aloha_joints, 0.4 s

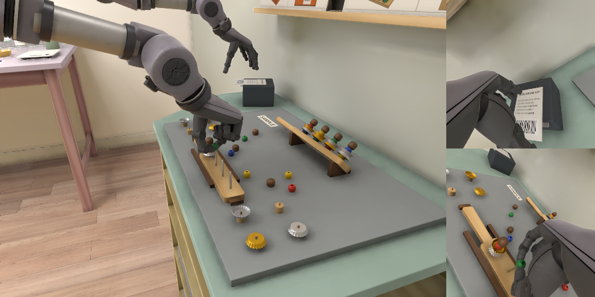R joints -25 36 97 48 -35 -21, 331 -441 64, 0 -1 -100, 96 29 -1, 3, tips 15 32 108, 22 57 110, 5 44 64, -12 42 57, -28 39 52. L joints 31 -18 51 155 48 -165, 622 -25 130, 0 0 -100, -100 0 0, 96, tips 15 12 123, 26 -105 124, 5 -106 125, -16 -106 122, -40 -102 103. Torso joints 649. Base. Camera 97 -961 351, 39 81 -45, 90 -44 -2
[0.540, -0.313, 0.896, 2.714, 0.832, -2.877, 1.00, 0.015, 0.012, 0.123, 0.026, -0.105, 0.124, 0.005, -0.106, 0.125, -0.016, -0.106, 0.122, -0.040, -0.102, 0.103, -0.429, 0.633, 1.686, 0.832, -0.619, -0.372, 0.03, 0.015, 0.032, 0.108, 0.022, 0.057, 0.110, 0.005, 0.044, 0.064, -0.012, 0.042, 0.057, -0.028, 0.039, 0.052, 0.649, 0.000, 0.000, 0.000]

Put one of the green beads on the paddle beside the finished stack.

[0.540, -0.313, 0.896, 2.714, 0.832, -2.878, 1.00, 0.015, 0.012, 0.123, 0.026, -0.105, 0.124, 0.005, -0.106, 0.125, -0.016, -0.106, 0.122, -0.040, -0.102, 0.103, -0.409, 0.615, 1.656, 0.843, -0.621, -0.404, 0.00, 0.017, 0.036, 0.107, 0.022, 0.052, 0.108, 0.005, 0.045, 0.064, -0.011, 0.041, 0.058, -0.027, 0.039, 0.053, 0.649, 0.000, 0.000, 0.000]
